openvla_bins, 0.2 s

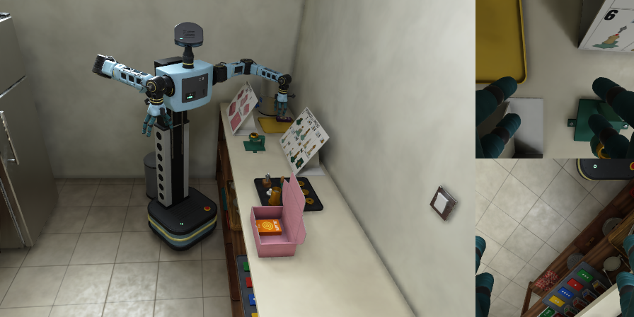R -384 -143 1577, -9 84 53, 68 -34 65, 112, tips 19 -66 131, 19 66 131, -19 66 131, -19 -66 131. L 282 -318 2217, -9 84 53, 17 54 -83, 62, tips 19 39 131, 19 -39 131, -19 -39 131, -19 39 131. Base. Camera 1093, 9 -84 -53

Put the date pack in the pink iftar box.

127 128 128 128 128 128 255 128 128 128 128 128 128 128 128 128 128 128 128 127 128 128 128 128 128 144 128 128 128 128 128 128 128 128 128 128 128 128 105 147 135
